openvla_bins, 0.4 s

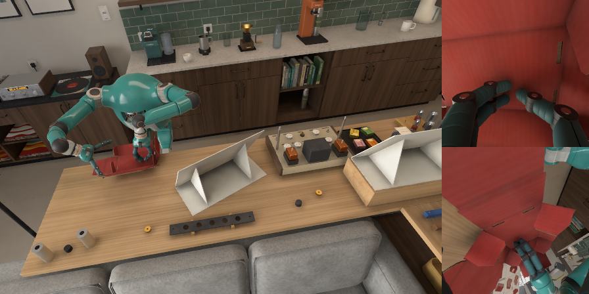R -598 64 1348, 70 30 64, -4 -89 46, 126, tips 0 -101 126, 12 101 129, -12 102 129. L -424 66 1388, -7 82 56, 100 3 8, 7, tips 0 10 142, 12 -14 145, -12 -15 146. Base. Camera 1854, -7 -73 -68

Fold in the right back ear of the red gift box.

164 121 139 123 129 126 255 128 128 128 128 128 128 128 128 128 128 128 128 128 128 128 25 128 127 128 128 128 128 128 128 128 128 128 128
